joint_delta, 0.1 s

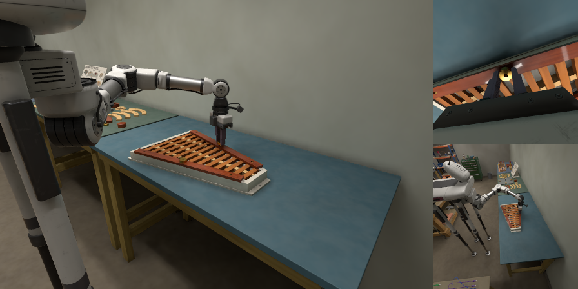R joints -46 101 97 95 80 82 -30, 778 -13 72, 0 0 -100, -32 -95 0, 25. Torso joints 595. Base. Camera 37 -654 468, 69 62 -39, 67 -75 -1

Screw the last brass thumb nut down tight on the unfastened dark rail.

R497487489503513511787475 B500500500
